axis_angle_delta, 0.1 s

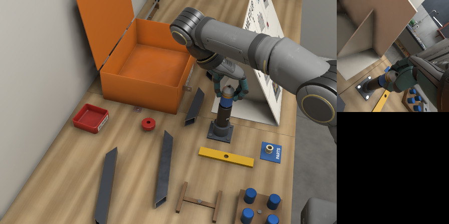R 412 -240 1005, -1 0 -100, -99 -15 1, 26, tips 13 20 105, 20 59 106, 5 59 106. Base. Camera 388 436 1608, 17 -68 -71, -96 -27 3

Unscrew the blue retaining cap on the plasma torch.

position: 0.0 0.0 0.0; rotation: 0.00 0.00 1.00 4.5; gripper: 1.1; thumb: 0.1 1.0 -0.3; index: -0.1 -0.5 -0.2; middle: 0.0 -0.5 -0.3
base: 0.0 0.0 0.0
